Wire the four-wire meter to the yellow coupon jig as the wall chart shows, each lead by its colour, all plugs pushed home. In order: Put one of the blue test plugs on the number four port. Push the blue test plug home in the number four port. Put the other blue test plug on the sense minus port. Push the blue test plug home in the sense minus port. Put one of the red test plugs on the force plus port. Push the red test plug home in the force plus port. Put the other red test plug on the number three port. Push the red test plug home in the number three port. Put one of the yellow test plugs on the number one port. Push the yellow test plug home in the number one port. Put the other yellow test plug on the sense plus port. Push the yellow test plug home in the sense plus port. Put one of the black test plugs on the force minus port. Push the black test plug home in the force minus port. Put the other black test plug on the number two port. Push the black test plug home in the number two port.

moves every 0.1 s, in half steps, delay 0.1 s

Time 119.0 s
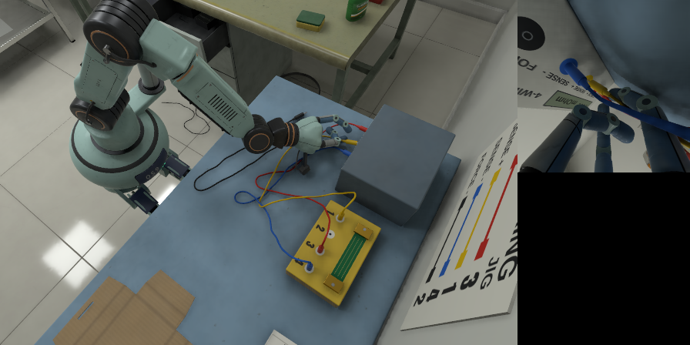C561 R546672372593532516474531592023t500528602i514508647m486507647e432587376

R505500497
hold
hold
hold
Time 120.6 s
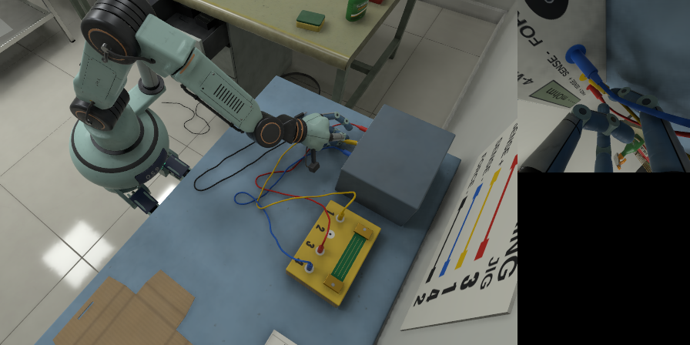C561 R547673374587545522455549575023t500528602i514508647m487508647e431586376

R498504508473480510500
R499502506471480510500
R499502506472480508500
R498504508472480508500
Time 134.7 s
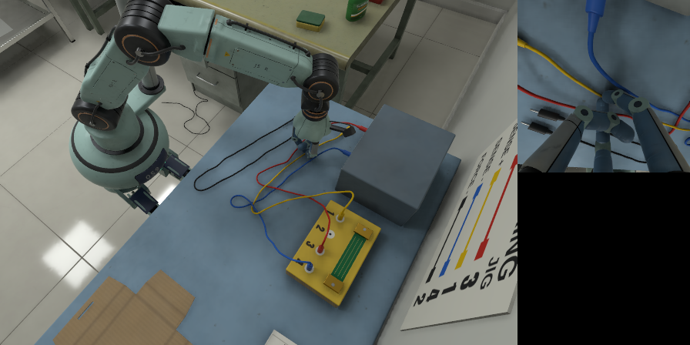C561 R520680367496600496423494437010t500528603i506502647m495501646e441593382

hold
hold
hold
R496502499t500500501
R491500496t500500502
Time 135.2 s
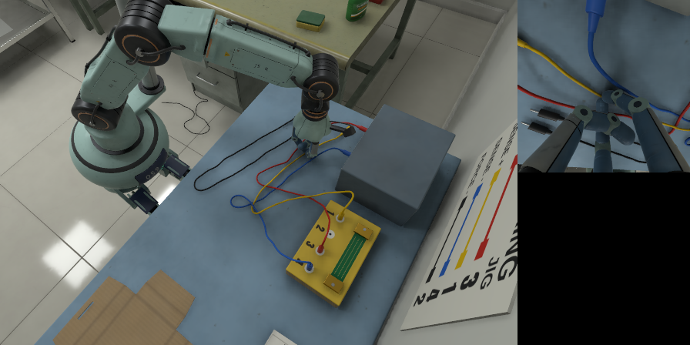C561 R520680367496600496423494437010t500528601i506502647m495501646e441593382

R482500488
R475500482i493498497
R470498479i492497496
R473496482t500500498i492497496
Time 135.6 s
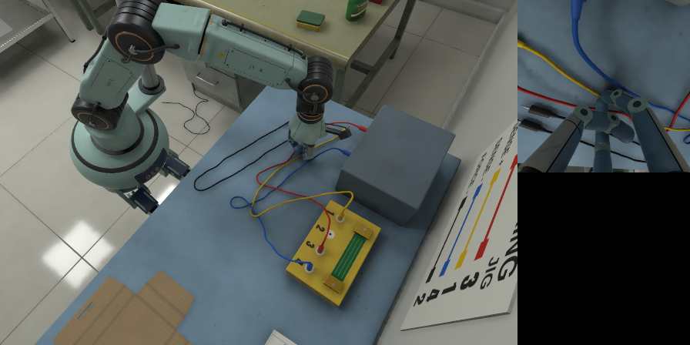C561 R517680364496600496423495437010t500528603i506501646m494500645e438591381

R484498488i491496496
hold
R500500500i492497496
hold
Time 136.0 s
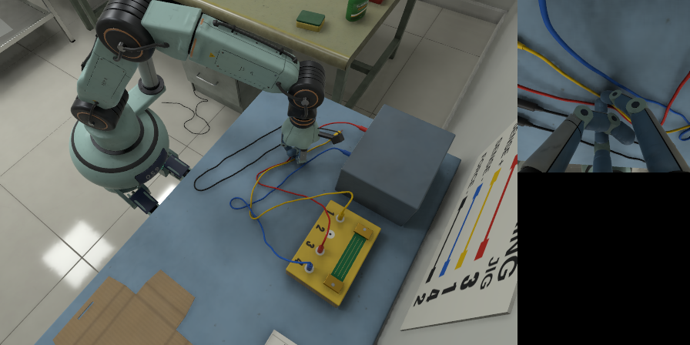C561 R513680362496600496423495437010t500528601i505500647m494499645e435589380

Rt500500501
R497500497t500500502
R489498493500504500500
R478496489500510500500
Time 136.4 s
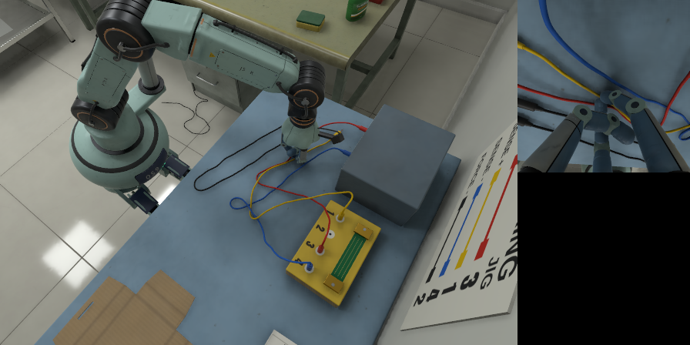C561 R513680362496600496423494437010t500528602i505500647m494499645e435589380

R466494486500514500500
R458494487500516500500t500500498
R450496493500516500500
R451498499500516500500
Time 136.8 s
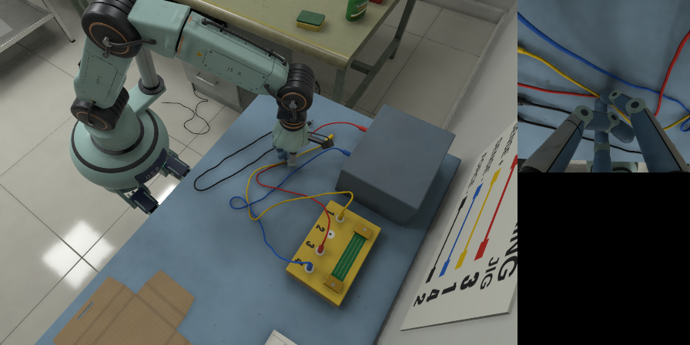C561 R506679359496600497417495445010t500528602i505500647m494499645e430585379

R452498502500516500500
R461498501502514502500
R471498502502510502500t500500501
R483500502500506502500t500500502
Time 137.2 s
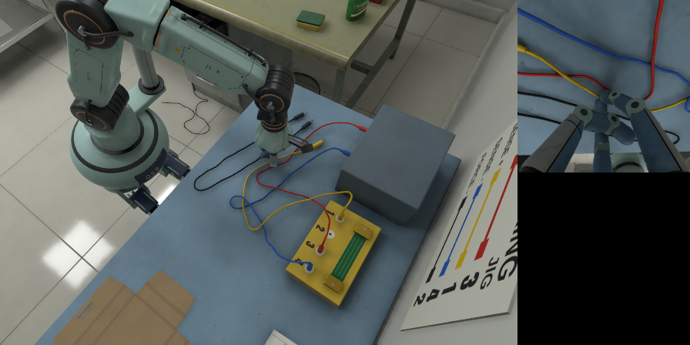C561 R496678359496600497411495455010t500528601i505500647m493499646e422580380

R494500501
hold
hold
Rt500500498
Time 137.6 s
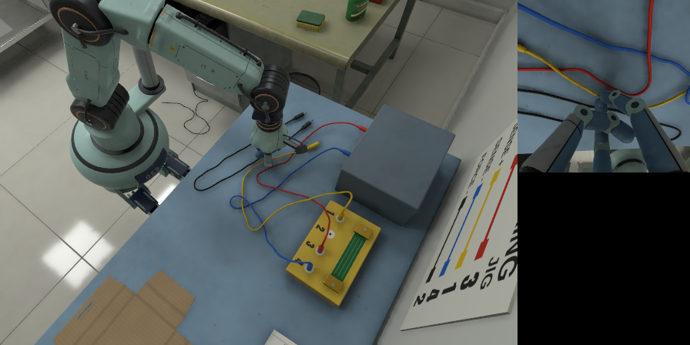C561 R494678359495600497410494457010t500528603i505500647m493499646e421579380

Ri507507500m493509501
Rm493509500
Ri508506500m492508501
Ri508505501m493505501
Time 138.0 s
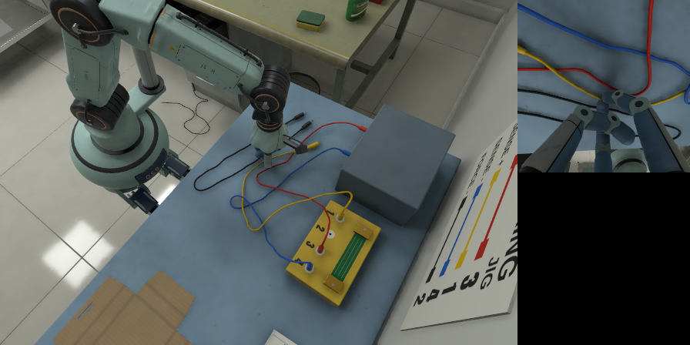C561 R494678359495600497410494457016t500528601i508504646m490505646e421579380

Rt500500501
Rt500500502
Ri502501500
hold
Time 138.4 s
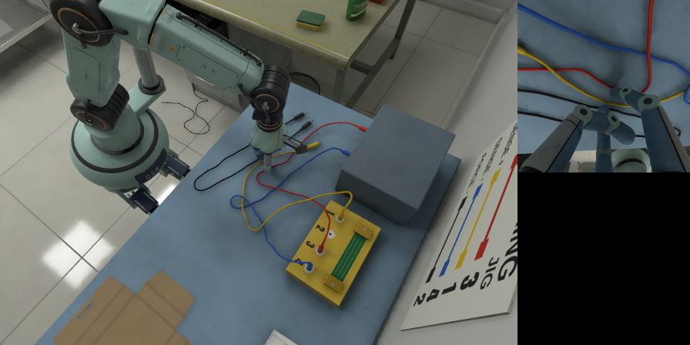C561 R494678359495600497410494457028t500528602i516509647m483510647e421579380

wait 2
R500478500500500498500
R505456503504500493500
R530448513514502474500
R556452523523502454500
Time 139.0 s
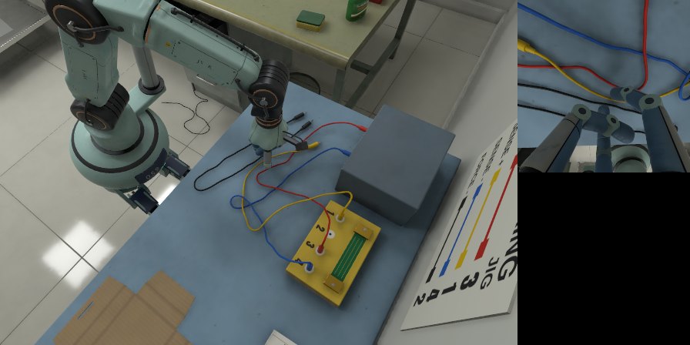C561 R494673360497600498410497457028t500528603i516509647m483510647e418578381

R572470528527502444500
R575490529527502443500
R559514521523502454500
R539526511516502465500
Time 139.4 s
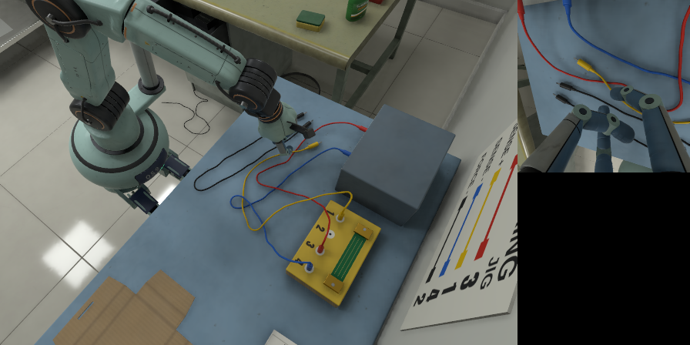C561 R510667366534593516416538461028t500528602i516509647m483510647e413575381

R518528504509500479500
R504526501504500491500
R500516500
R500506500500502498500
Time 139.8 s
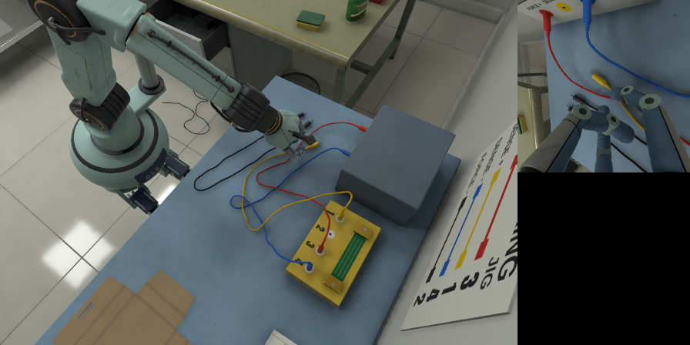C561 R515672368549584523424554465028t500528603i516509647m483510647e414576380

hold
hold
R513506505500498500500
R526510510500496500500
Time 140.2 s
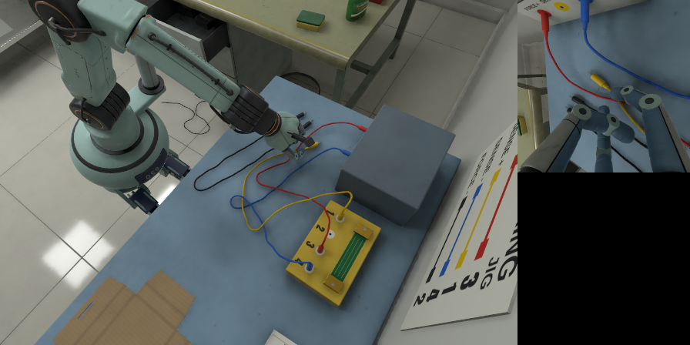C561 R515672368550584523424555465028t500528602i516509647m483510647e414576380

R532512511500496502500
R530514511
R521520509
R513526507
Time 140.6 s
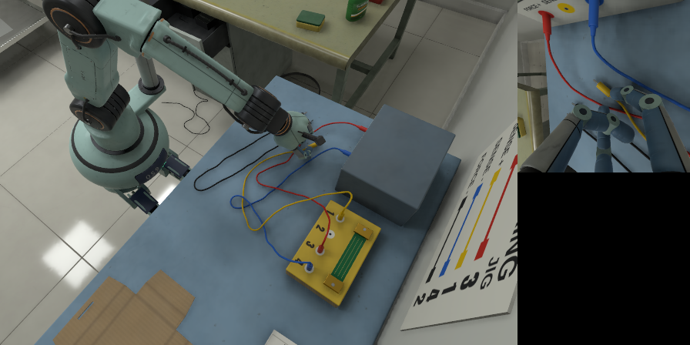C561 R521675370548584524424554464028t500528603i516509647m483510647e420579379

R505518503
hold
hold
hold
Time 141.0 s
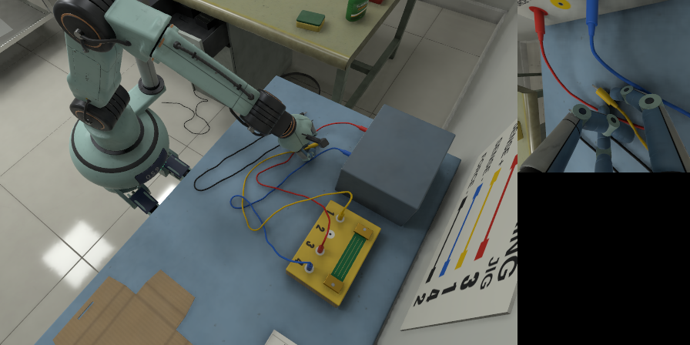C561 R523679371548584524424554464028t500528602i516509647m483510647e422580378

Ri492495500m508495500
Ri491495500
Ri492495500m509495500
Ri494497499m506497499
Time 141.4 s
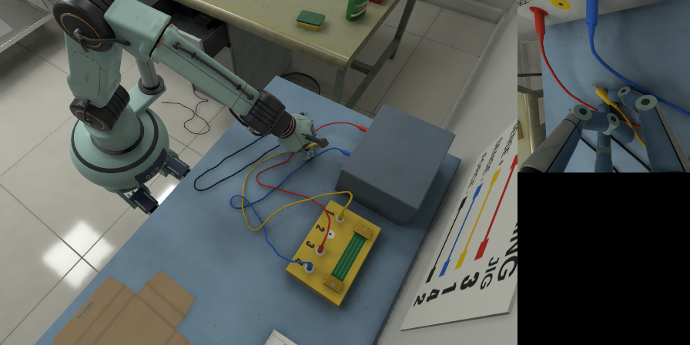C561 R523679371549584524424554464021t500528602i512506647m488507647e422580378

Ri491496497m510496498
Ri487496495m513495496
Ri485496493m515495494
Rt500500499i483498492m517496491
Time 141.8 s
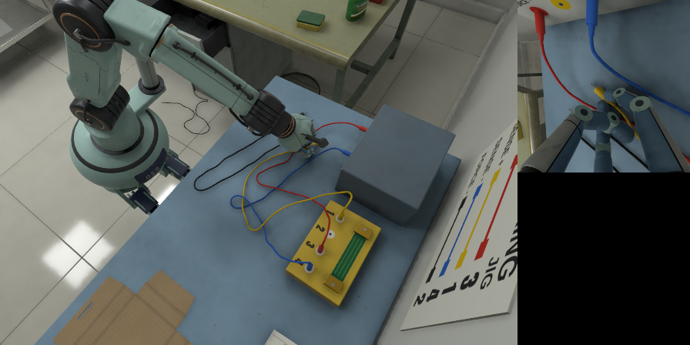C561 R523679371549584524424554464016t500528603i510503648m490504649e422580378

Ri482500491m517499491
Ri481501491m515502493
hold
hold
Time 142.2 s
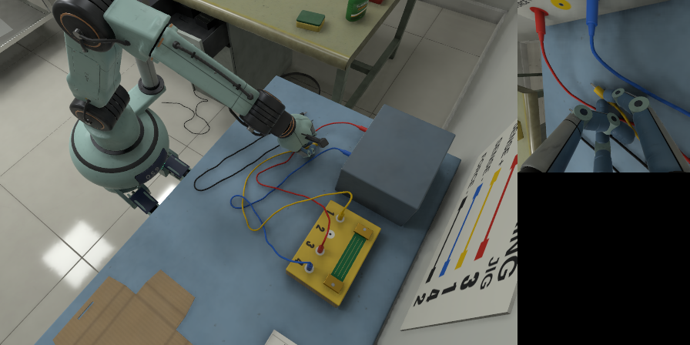C561 R523678371549584524424554464015t500528602i509503648m491503648e422580378

Rt500500501i493498495m507498495
R500502500i491497494m509498494
Rt500500499
hold
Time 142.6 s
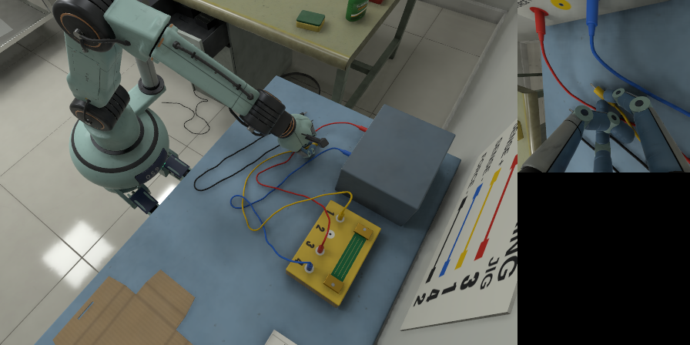C561 R523679371549584524424554464015t500528602i509503647m491502647e422580378

Rm509499495
hold
hold
hold
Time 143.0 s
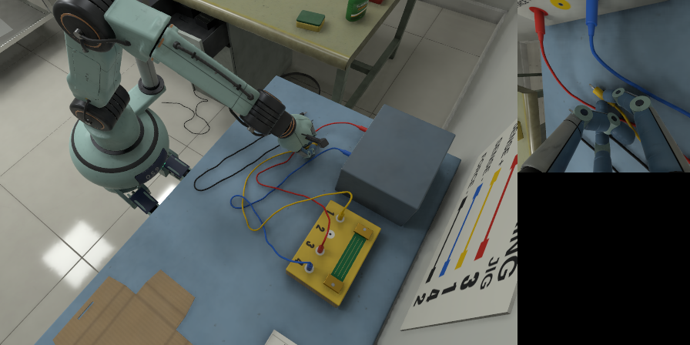C561 R523679371549584524424554464015t500528601i509502646m490502646e422580378

hold
R500484500501500496500
R498468500500504490500
R496462501504512482500
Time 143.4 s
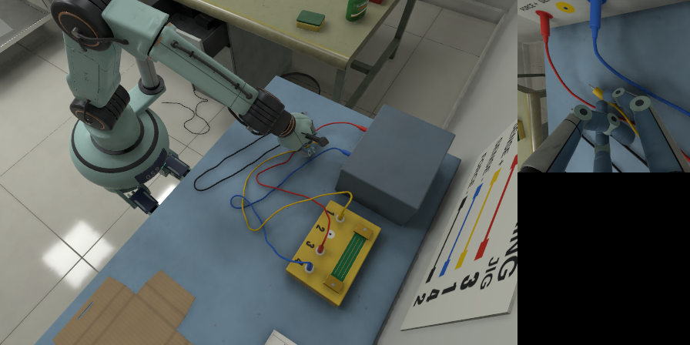C561 R523676371551583524425556464015t500528601i509502646m490502646e422580378

R498464502510522475500
R497466503510526475500
R496468507507526477500
R499472512504526480500
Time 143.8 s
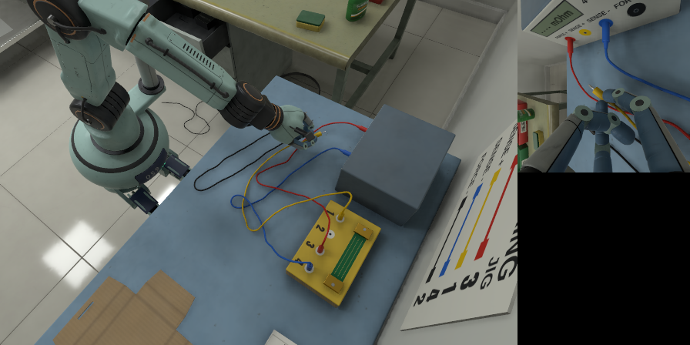C561 R523668371568571518432570479015t500528601i509502646m490502646e413575381

R499478512503520488500
R500486510502512492500
R501492506501508496500
hold
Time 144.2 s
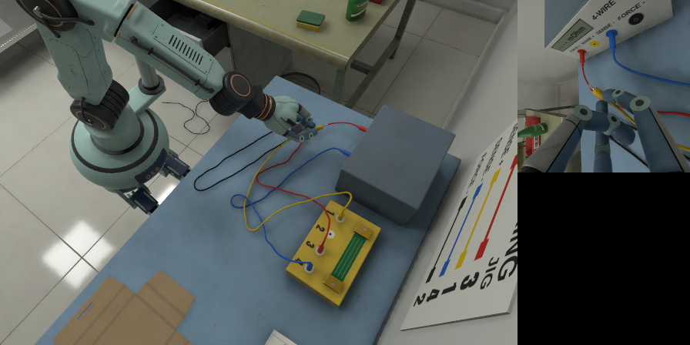C561 R523664373575565510436576490015t500528601i509502646m490502646e408573384

hold
hold
hold
hold
R506498501498504500500
